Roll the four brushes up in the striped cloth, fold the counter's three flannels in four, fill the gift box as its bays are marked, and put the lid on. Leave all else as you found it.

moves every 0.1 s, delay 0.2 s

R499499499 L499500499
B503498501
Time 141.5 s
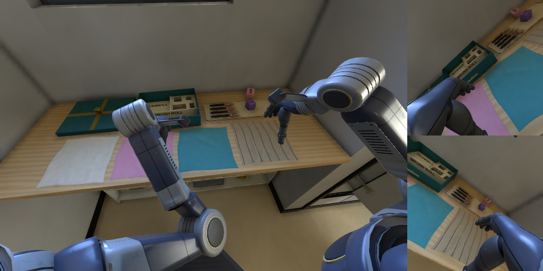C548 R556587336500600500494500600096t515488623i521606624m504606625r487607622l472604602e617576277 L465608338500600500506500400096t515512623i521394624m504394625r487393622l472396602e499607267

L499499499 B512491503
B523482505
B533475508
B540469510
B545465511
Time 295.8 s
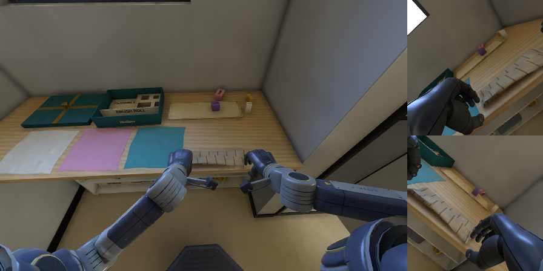C548 R543629323496597525486474596025t523530625i522572626m504569626r487567622l473568609e624571264 L485629323501596527496527404022t515472624i521434625m504435625r487434621l472432610e427632253

Rt504557455i503539477m501559472r497559478l489543482
Rt490538470i501516486l492538478
Rt492517484i500506493l497521483
Rt494506496i500505495m500503496r499509491l500509492
R499500499501500500500t496502500m500502497l500503497 L498499499t500501500i500499500m500498500r500498500l500498500
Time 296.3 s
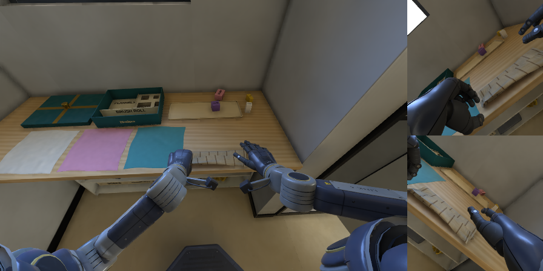C548 R543629323496597525486474596030t560601576i526639601m504652604r483638604l460618591e624571264 L485629323501596527496527404022t515472624i521434625m504435625r487434621l472432610e427632253

R496502500502500500500m500501498 L494498501499500500500
R492505502503501500500t498501500m500500499l500500499 L489496503498501500500t500504500i500497500m500496500r500496500l500496500
R488507503504501500500t501500499m500499501 L484494505498501500500
R486509504505501500500 L480494506498501500500t500504500i500496500m500496500r500496500l500496500
R484511504506502501500e487528513 L476493507497501500500t500504500i500495500m500496500r500496500l500496500
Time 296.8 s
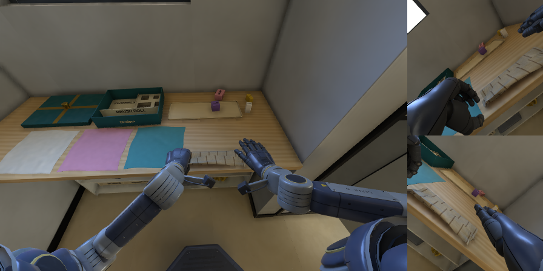C548 R540631324496596529487471595030t556604575i526644597m504654601r482645597l460623586e622578266 L482628324501597525495525403027t515474624i521432625m504432625r487431622l472430610e425631254

R482513504506502501500t499500500 L474491507496501500500t500504500m500496500r500496500l500496500
R481513505507502500500l500500501 L474492508496501500500t500506500i500495500m500495500r500495500l500495500
R481512506507502500500 L473493508497501501500t500504500
R480513506506502501500 L473494508497502501500t500504500i500497500m500497500r500497500l500497500
R479514506505502501500 L473495507497502500500m500498500e484492502
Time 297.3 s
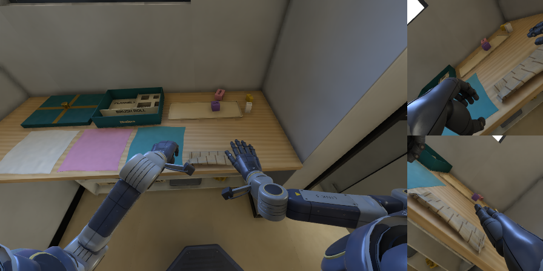C548 R531637327496592540490460591030t556604574i526644597m504653602r482645597l460623585e613595273 L469624328502598518493518402040t515480624i521426625m504426625r487425622l472423610e418628255

R478514507505501500500 L473496507497501500500
R478514508505501500500 L473497508498501500500
R479513507504502500500 L475497507498501500500
R482511506503502501500e479516507 L478498505498501501500
R486508505503501501500 L482498504498501501500
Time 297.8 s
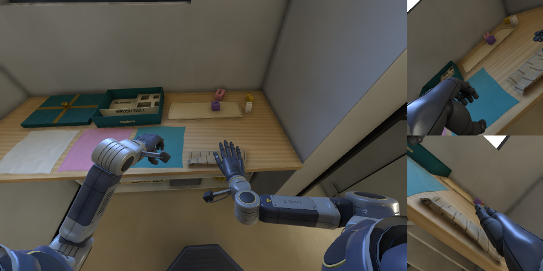C548 R520645332497588548493452587030t556604574i526644597m504653602r482645597l460623586e600608277 L454622333502599513490513401045t515483624i521424625m504423626r487423622l472421610e411625255

R490506503503501500500 L487499503
R495503501 L494499501
L499499499500500500500
R500500499 L500499499
hold
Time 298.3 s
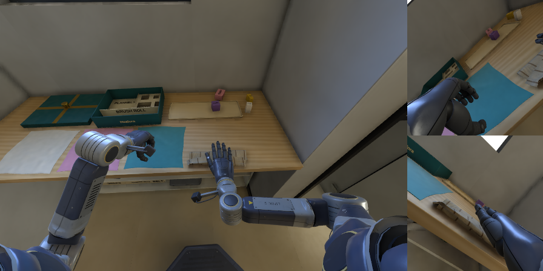C548 R514648334498585552495448585030t556604574i526644597m504653602r482645597l460623586e595612278 L447621335501599510489510401045t515483624i521424625m504423626r487423622l472421610e409623255

hold
hold
R501500499
R501501499
hold
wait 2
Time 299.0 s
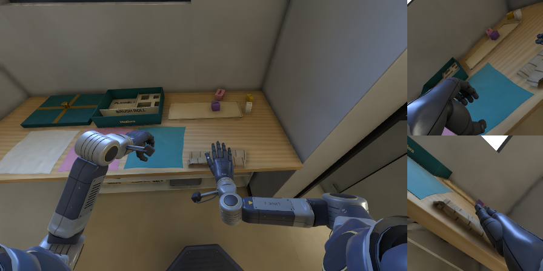C548 R514649334498585552495448585030t556604574i526644597m504653602r482645597l460623586e595612278 L446621335501599510489510401045t515483624i521424625m504423626r487423622l472421610e409623255

R500500499
hold
R500500499
R500500500
R500501500
R500500499
hold
R500500499
hold
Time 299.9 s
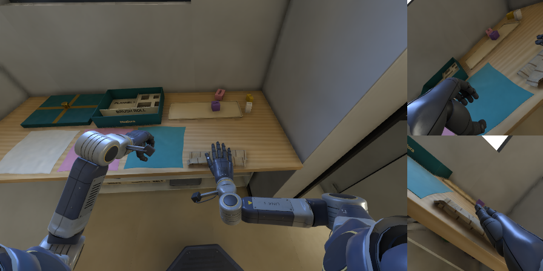C548 R514649334498585552495448585030t556604574i526644597m504653602r482645597l460623586e595612278 L446621335501599510489510401045t515483624i521424625m504423626r487423622l472421610e409623255

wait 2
R501500499
R501501499
R500502499
R500502499
R500503499
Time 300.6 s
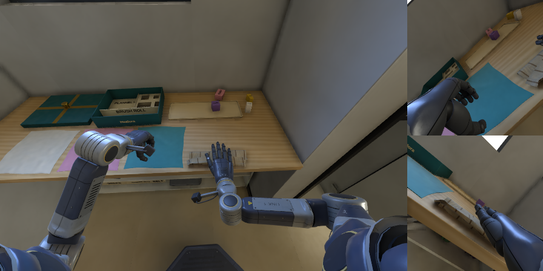C548 R514650334498585552495448585030t556604574i526644597m504653602r482645597l460623586e595612278 L446621335501599510489510401045t515483624i521424625m504423626r487423622l472421610e409623255

R501503499
R501503499
R500504500
R500504499
R500503499
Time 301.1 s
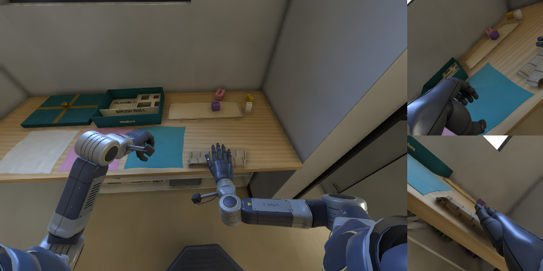C548 R514652334498585552495448585030t556604574i526644597m504653602r482645597l460623586e594613278 L446621335501599510489510401045t515483624i521424625m504423626r487423622l472421610e409623255

R500503499
R500504499
R500504499
R500503499
R500503499
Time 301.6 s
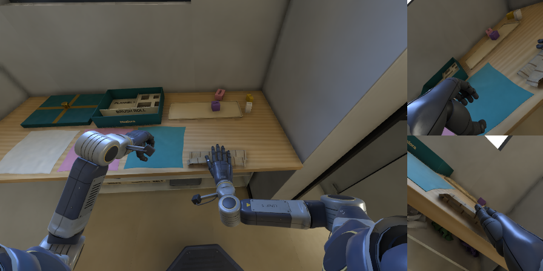C548 R514654334498585552495448585030t556604574i526644597m504653602r482645597l460623586e594613278 L446621335501599510489510401045t515483624i521424625m504423626r487423622l472421610e409623255

R500503499
R501503499
R501503499
R500503500
R500502499
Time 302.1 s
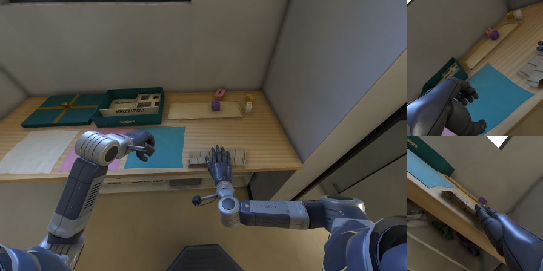C548 R514656334498585552495448585030t556604574i526644597m504653602r482645597l460623586e594614277 L446621335501599510489510401045t515483624i521424625m504423626r487423622l472421610e409623255

hold
Rt500500501
hold
hold
hold
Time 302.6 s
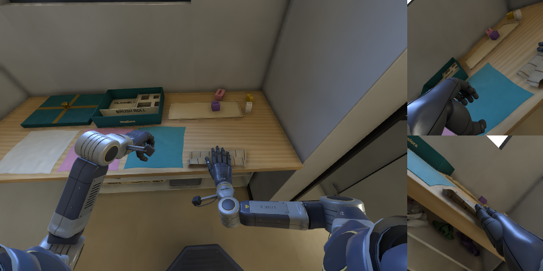C548 R514657334497585552495448585029t556604574i526644597m504653602r482645597l460623586e594614277 L446621335501599510489510401045t515483624i521424625m504423626r487423622l472421610e409623255

Rt501499501
R500501500
Rt501499502
R500501499t500499502
R500501500t501499502
